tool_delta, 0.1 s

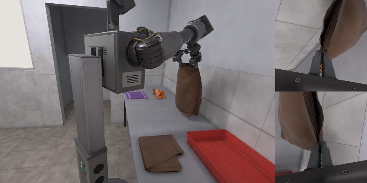R 516 119 1148, 44 75 49, 59 -65 47, 4. L 417 107 1261, 54 75 37, -55 65 -52, 5. Base. Camera 638, 1 30 95, 100 -4 0

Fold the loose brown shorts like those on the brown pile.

R500505505498500500496 L499495505502500500495 B500500500
